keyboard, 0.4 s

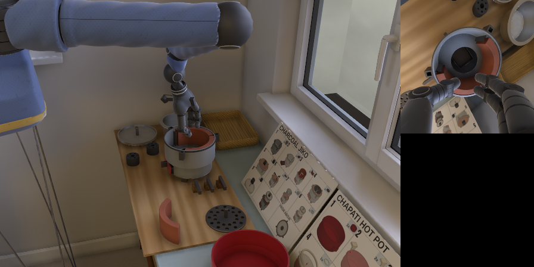R -30 854 1532, 22 96 20, 35 -27 90, 30, tips 0 -27 176, 15 26 178, -15 25 178. Camera 1847, 0 50 87, 100 -1 0

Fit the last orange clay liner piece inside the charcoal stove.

> a19 f8 s106 i2 e7 l2
